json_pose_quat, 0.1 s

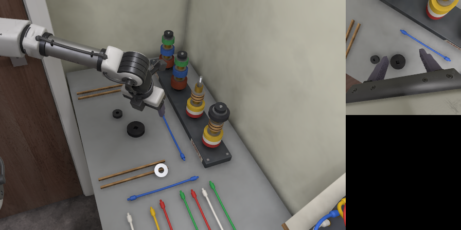R 725 21 906, 36 7 -93, 21 -98 1, 76. Base. Camera 250 -369 1555, 57 36 -74, 61 -79 8
{"arm": {"position": [0.725, 0.021, 0.906], "rotation": [0.017, -0.976, -0.105, -0.188], "gripper": 0.076}, "base": [0.000, 0.000, 0.000]}

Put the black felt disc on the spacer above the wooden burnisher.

{"arm": {"position": [0.704, 0.039, 0.886], "rotation": [0.032, -0.964, -0.168, -0.204]}}
